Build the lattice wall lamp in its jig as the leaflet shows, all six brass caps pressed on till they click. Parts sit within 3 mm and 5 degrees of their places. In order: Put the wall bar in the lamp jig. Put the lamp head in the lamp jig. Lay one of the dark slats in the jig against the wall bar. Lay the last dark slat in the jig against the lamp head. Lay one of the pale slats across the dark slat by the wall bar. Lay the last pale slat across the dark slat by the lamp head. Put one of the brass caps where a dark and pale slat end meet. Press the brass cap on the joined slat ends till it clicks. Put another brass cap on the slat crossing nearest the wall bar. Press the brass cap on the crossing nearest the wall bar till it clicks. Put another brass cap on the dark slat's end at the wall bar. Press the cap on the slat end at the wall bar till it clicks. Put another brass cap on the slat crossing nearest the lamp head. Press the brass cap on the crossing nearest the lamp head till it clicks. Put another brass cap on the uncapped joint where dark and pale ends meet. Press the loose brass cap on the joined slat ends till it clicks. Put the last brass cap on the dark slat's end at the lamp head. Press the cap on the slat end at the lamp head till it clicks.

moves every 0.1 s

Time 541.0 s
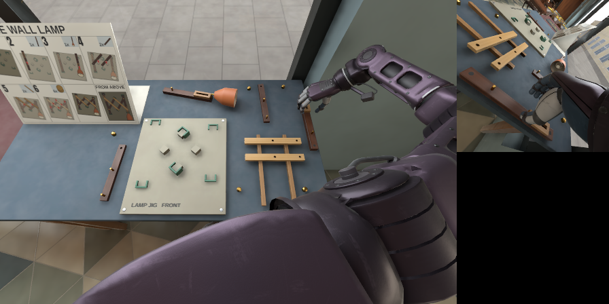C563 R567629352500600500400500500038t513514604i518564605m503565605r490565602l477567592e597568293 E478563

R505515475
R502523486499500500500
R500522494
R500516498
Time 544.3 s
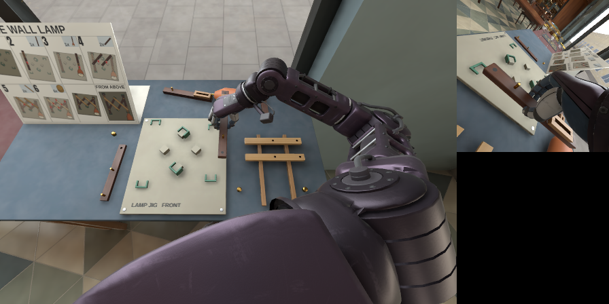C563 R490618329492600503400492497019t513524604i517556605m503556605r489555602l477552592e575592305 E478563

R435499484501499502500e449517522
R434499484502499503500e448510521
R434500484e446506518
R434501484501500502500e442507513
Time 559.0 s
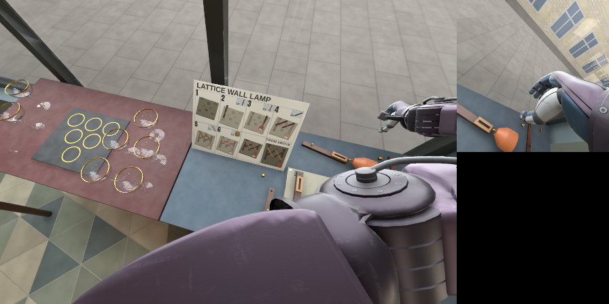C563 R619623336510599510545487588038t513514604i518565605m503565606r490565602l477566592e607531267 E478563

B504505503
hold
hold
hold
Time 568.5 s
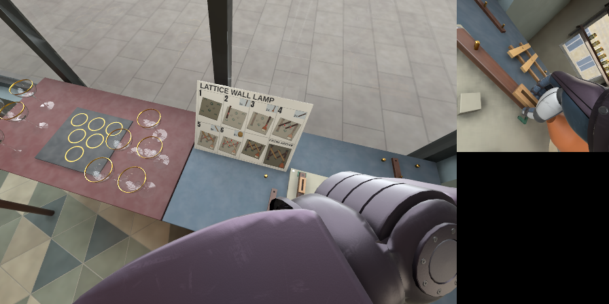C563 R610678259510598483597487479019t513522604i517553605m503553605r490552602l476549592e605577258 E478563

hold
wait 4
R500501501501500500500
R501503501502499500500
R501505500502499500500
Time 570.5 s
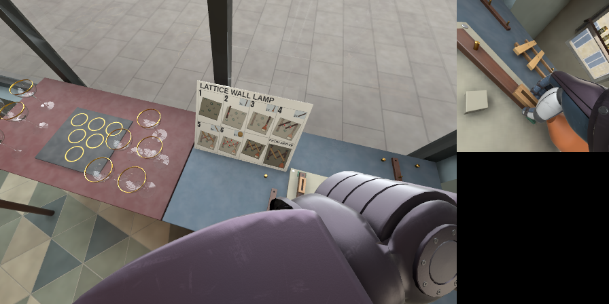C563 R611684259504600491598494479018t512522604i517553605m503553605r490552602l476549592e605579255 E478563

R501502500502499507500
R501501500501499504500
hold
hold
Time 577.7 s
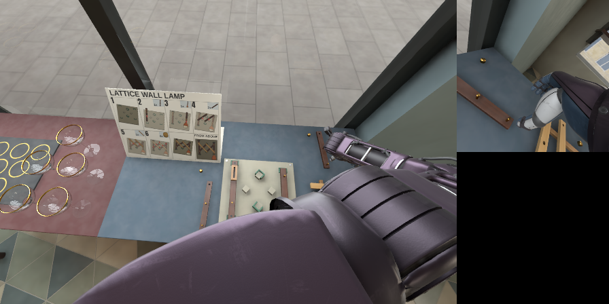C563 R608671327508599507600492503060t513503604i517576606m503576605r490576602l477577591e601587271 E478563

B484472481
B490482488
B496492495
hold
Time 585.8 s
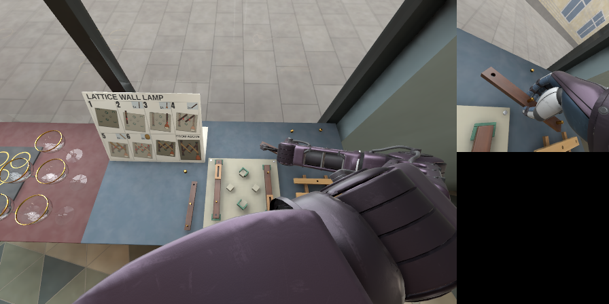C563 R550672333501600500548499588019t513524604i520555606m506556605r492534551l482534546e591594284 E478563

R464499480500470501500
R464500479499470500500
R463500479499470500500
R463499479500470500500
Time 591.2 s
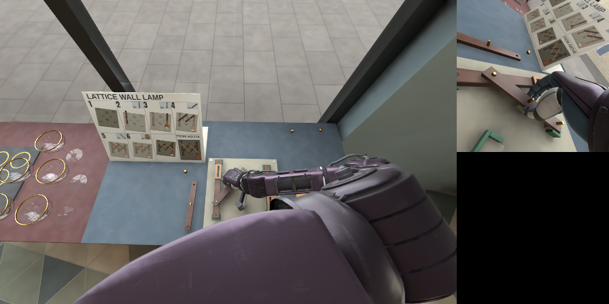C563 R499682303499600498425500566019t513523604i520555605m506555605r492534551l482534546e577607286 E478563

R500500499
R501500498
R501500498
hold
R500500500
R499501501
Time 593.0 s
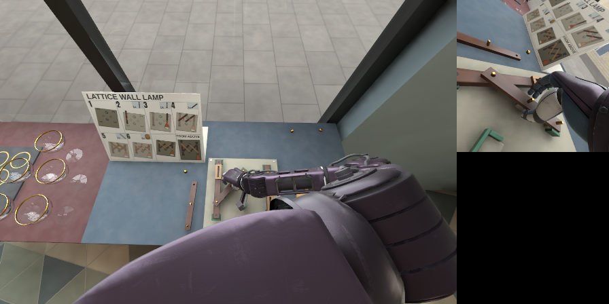C563 R500681303499600498425500566034t512516605i520562605m506563605r492534552l482534547e578607286 E478563

Rr500500502l500500501
Rr500500502l500500501
R499495499l500500501
R499485499502498501500l500500501
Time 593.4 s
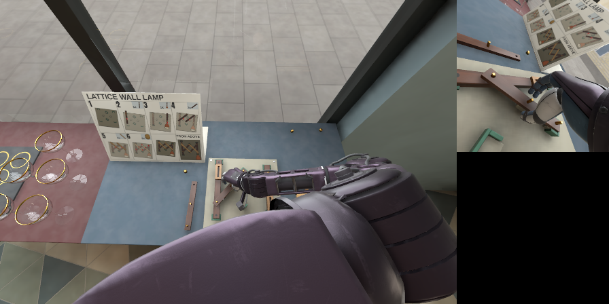C563 R500680303499600498425500566036t512515605i520563605m506564605r492534554l482534548e578606286 E478563

R491474495507493505500r500500501
R477467487512487509500e505497498
R462471480514482511500l501499502e495505499
R450483476512477510500
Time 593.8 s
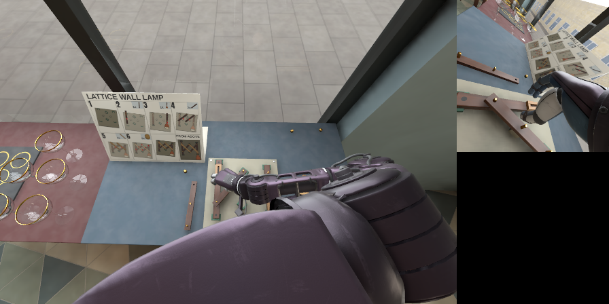C563 R488668298485598513414480548036t512515605i520563605m506564605r492534555l482533550e579606286 E478563

R442495475506475505500l500499501
R440502475499475496500
R446510479494478489500
R456520483492481485500
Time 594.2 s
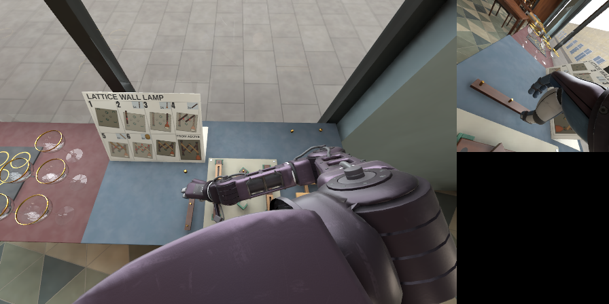C563 R466671288488599506402487517036t512515605i520564605m506564605r492534555l482533550e560612295 E478563

R471523489494486487500l501500500e449498527
R485520494496491491500
R495514498497496494500
hold
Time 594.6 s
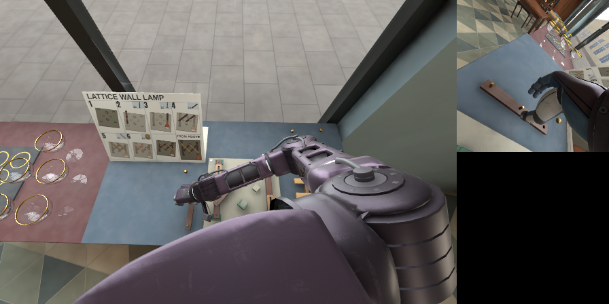C563 R460678286500600500400500506036t512515605i520564605m506564605r492534555l482533550e545612303 E478563

hold
hold
hold
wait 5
R499508499
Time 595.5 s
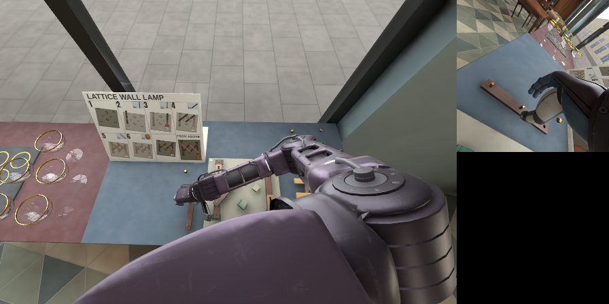C563 R460678286500600500400500506036t512515605i520564605m506564605r492534555l482533550e544612303 E478563

R500515499
R500520499
R499521499
R499518500
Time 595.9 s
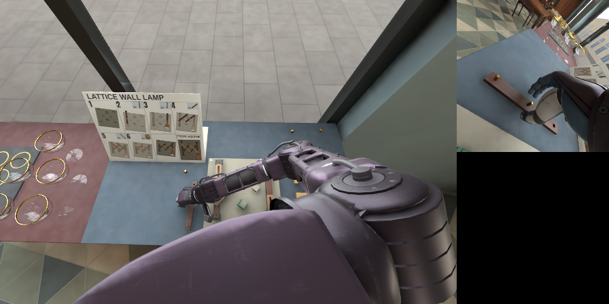C563 R461687286500600500400500506036t512515605i520564605m506564605r492534555l482533550e543614300 E478563

R500512499
R499505499
hold
R499500500
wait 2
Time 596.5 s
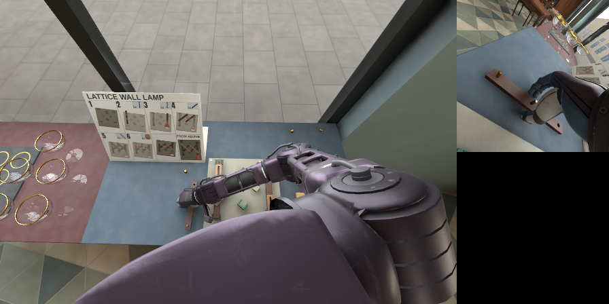C563 R461689285500600500400500506036t512515605i520563605m506564605r492534555l482533550e542615299 E478563

Rt500512500i500488500m499488500
Rt501505499i500498500m499498500l500500499
Rt501507498i500497499m500498499r500500498l500500498
Rt501506499i500497499m500498499l500500498
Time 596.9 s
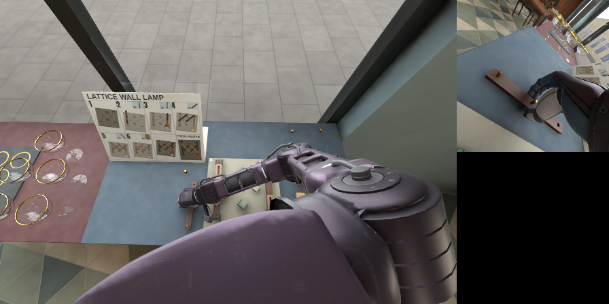C563 R461689286500600500400500506023t513523604i520558605m505559605r492534554l482533549e542615299 E478563

Rr500500498l500500498
Rt500500501i500497501m500497501r500500502l500500502
Ri500501500m500501500l500500502
Rt500503499i500499499m500500499r499500500l500500501
Rm500499499r500500497l500500498
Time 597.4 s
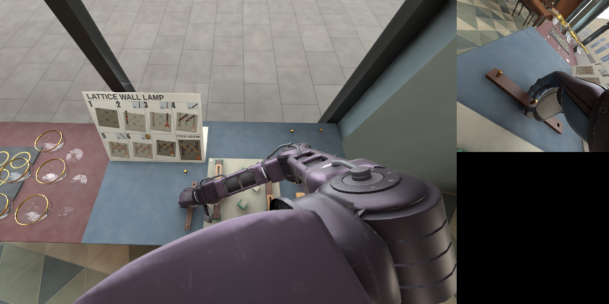C563 R461689286500600500400500506020t513524604i520557605m505557604r491534554l482533550e542615299 E478563

Rt500505499i500497500m500497500
Rt500504499r500500498l500500498
Ri499497500r500501498l500501498
hold
R499499500
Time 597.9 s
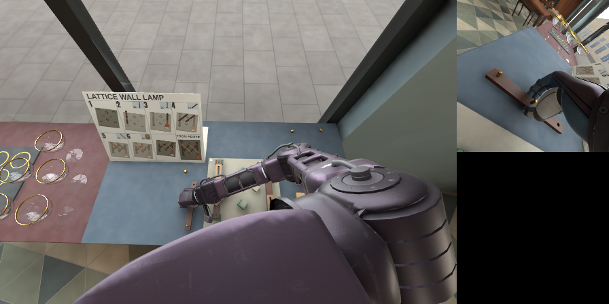C563 R461689286500600500400500506019t513524604i520556605m505556605r492535551l482534546e542615299 E478563

R500490500
R501478500500502500500
R507463501500506500500
R517454504500510500500e528488507
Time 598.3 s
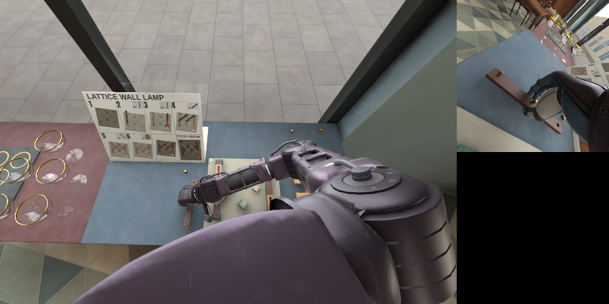C563 R462680286500600500400500510019t513524604i520556605m505556605r492535551l482534546e546613300 E478563

R534459508501513500500e541485503
R549473511500515500500
R558486513500516500500
R562495514500517500500
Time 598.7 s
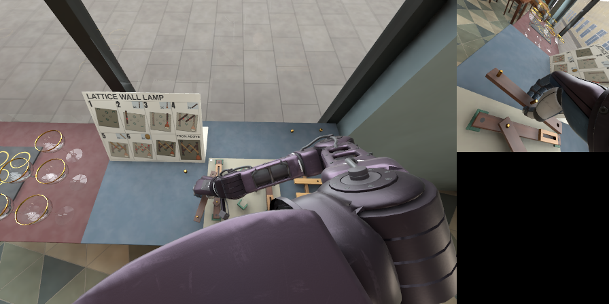C563 R480667291500600500405500530019t513524604i520556605m505556605r492535551l482534546e566606299 E478563

R562500514500517499500
R562501515500517499500
R562502515500516500500e543465483
R560504514500515500500e536464485
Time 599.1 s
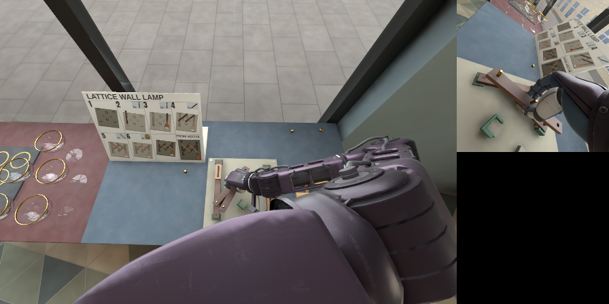C563 R503667296500600500413500550019t513524604i520556605m505556605r492535551l482534546e587594291 E478563

R551511512500513500500e525474487
R540518509500510499500
R523520506500506499500
R509517503501504500500
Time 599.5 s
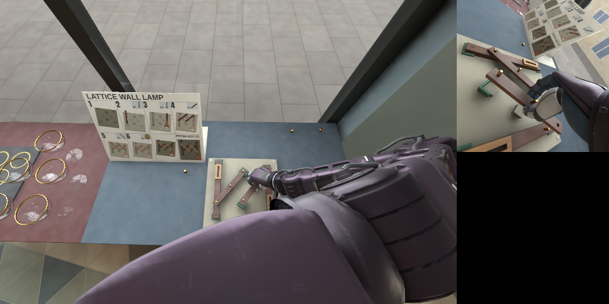C563 R523673301500600500423500564019t513524604i520556605m505556605r492535551l482534546e594587287 E478563

R501510501
R499503500
R499500499500500499500
hold
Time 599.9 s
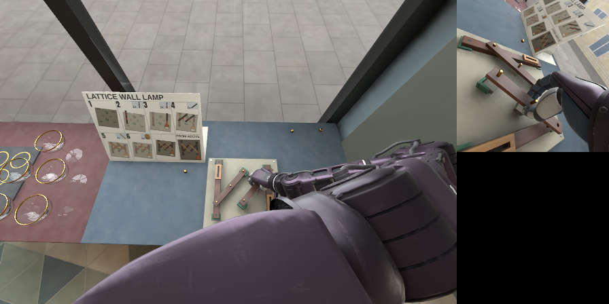C563 R524676301500600501425499566019t513524604i520556605m505556605r492535551l482534546e593589286 E478563

hold
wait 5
R499501500
R500502500501499501500
R500502500
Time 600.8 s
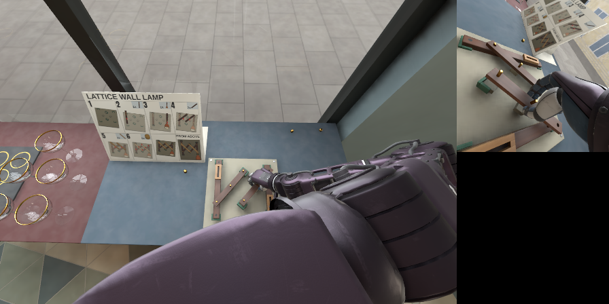C563 R524676301500600501424500565019t513524604i520556605m505556605r492535551l482534546e593589285 E478563

R500502499501500500500
R499502500
R498502500
R498502500
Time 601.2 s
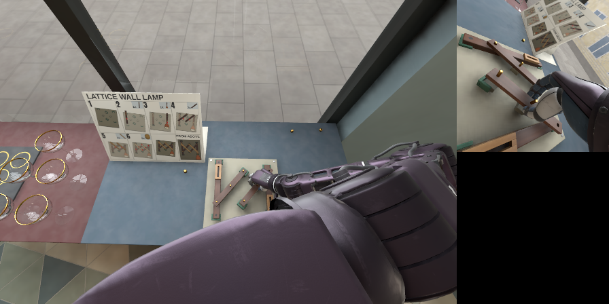C563 R524677301499600502424498565019t513524604i520556605m505556605r492535551l482534546e593590285 E478563

R499503500
R500504500
R499504500
hold
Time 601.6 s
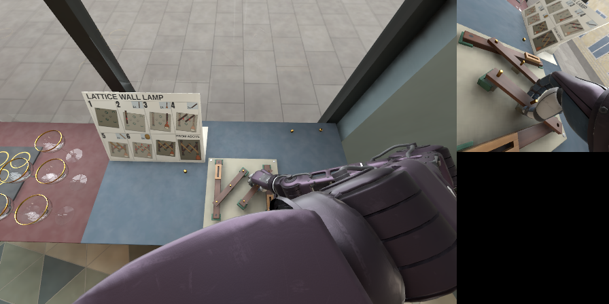C563 R524679301499600502424498565019t513524604i520556605m505556605r492535551l482534546e593591284 E478563

hold
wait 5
R500502500
R500504499
R499504499
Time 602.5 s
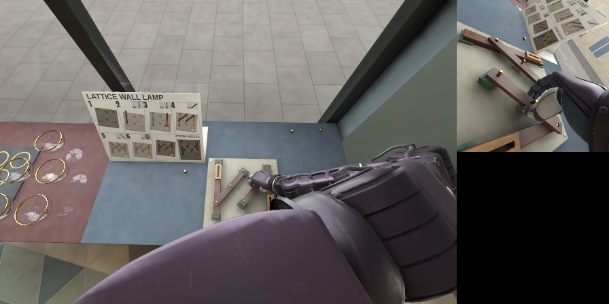C563 R524680301499600502424498565019t513524604i520556605m505556605r492535551l482534546e592591284 E478563

R499504500
R500503500
R501503499
hold
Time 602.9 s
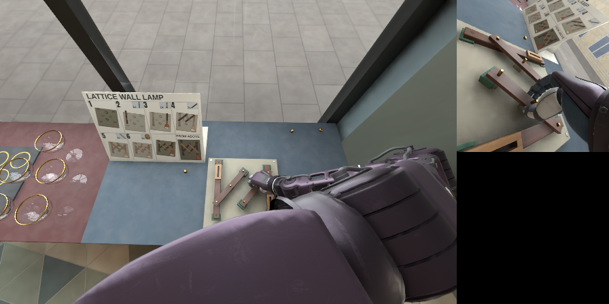C563 R524681301499600502424498565019t513525604i520556605m505556605r492535551l482534546e592592284 E478563

hold
R498501501
R497501502
hold
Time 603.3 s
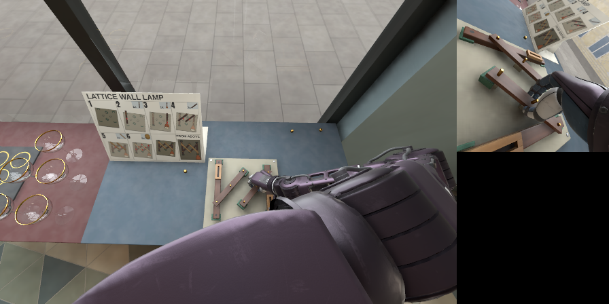C563 R524681301499600502424498565019t513524604i520556605m505556605r492535551l482534546e592592284 E478563

hold
hold
R499501499
hold
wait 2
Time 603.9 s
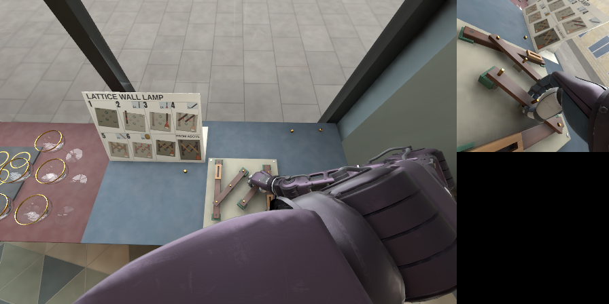C563 R524682301499600502424498565019t513524604i519556605m505556605r492535551l482534546e592593284 E478563

hold
hold
R499498499500501500500
R499497499
hold
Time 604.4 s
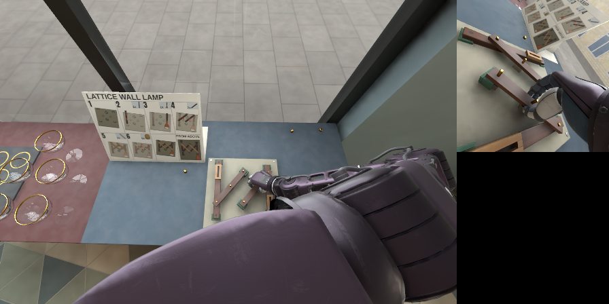C563 R524681301499600502425498566019t513524604i519556605m505556605r492535551l482534546e592592284 E478563

R499499500
R498501501
R498502502
hold
hold
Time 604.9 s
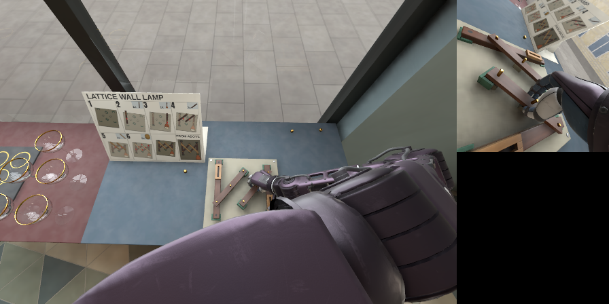C563 R524682302499600502425498566019t513524604i519556605m505556605r492535551l482534546e592593284 E478563

R501500499
R502500497
hold
hold
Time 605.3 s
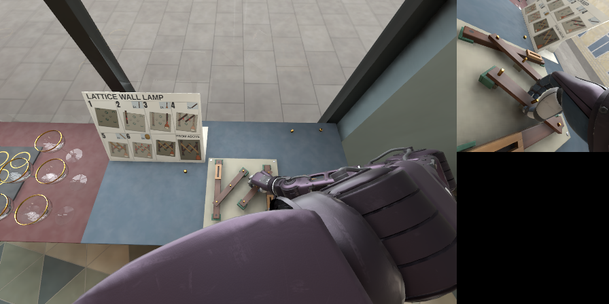C563 R525681301499600502425498566019t513525604i520556606m505556605r492535551l482534546e592592283 E478563

R499500499t501503500m500497499
R498501500
hold
R498500500
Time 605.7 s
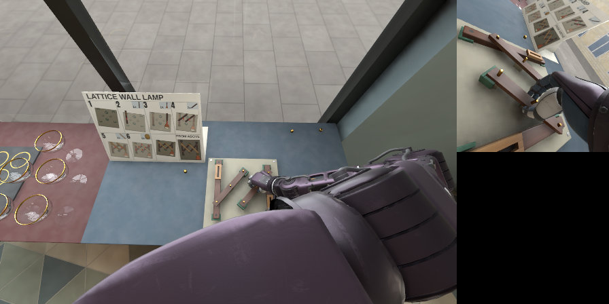C563 R524682301499600502425498566019t513524605i520556605m505556605r492535551l482534546e592593283 E478563

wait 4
R499499500i500499500m500499499
Rt500501500m500499500
R499499499t500499500i500501500m500501500
Rt500497500i500503500m500503500
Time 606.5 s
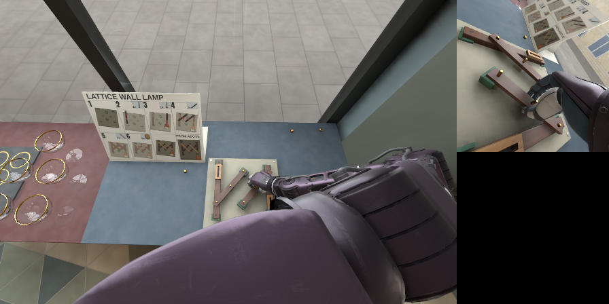C563 R524682301499600502425498566021t513523605i520556606m505557605r492535551l482534546e592593283 E478563

R499499500t500495500i500505500m500505500
Rt500492500i500507500m500507500r500500502l500500501
Rt500494500m500505500
Rl500500501
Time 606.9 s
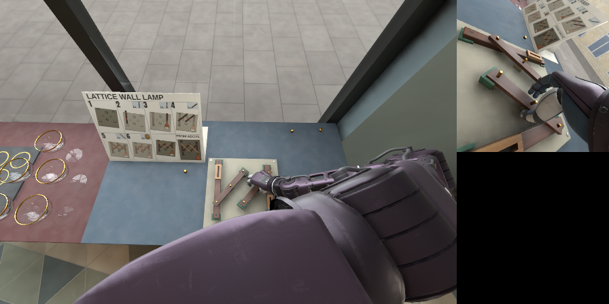C563 R524681301499600502425498566034t513516605i520563606m505563605r492535552l482534547e592593283 E478563

Rr500500502l500500501
R499496500501499500500l500500501
R500488499502497500500l500500501
R503479498506492500500r500499502l501499502
R508474497511485500500r500499501l500500501
